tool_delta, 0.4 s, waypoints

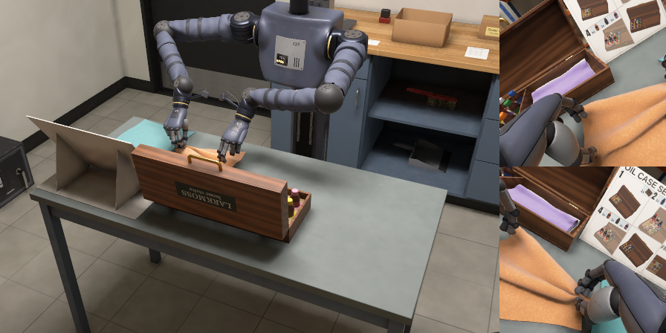R -265 1044 1716, 14 98 -11, -43 -4 -90, 2, tips 16 41 122, 24 58 124, 7 58 124, -10 43 56, -22 42 51. L -96 1032 1620, -15 99 4, 45 3 89, 50, tips 15 -14 124, 23 -79 126, 7 -79 125, -10 -40 66, -21 -39 59. Base. Camera 1885, -1 56 83, 100 1 0

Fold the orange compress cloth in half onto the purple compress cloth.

R500500500500500500498t501512495i499494498m499494497r500499500l500500500 L498496522500503501496t500498500i500502500m500503500r500500500l501500499 B500500500
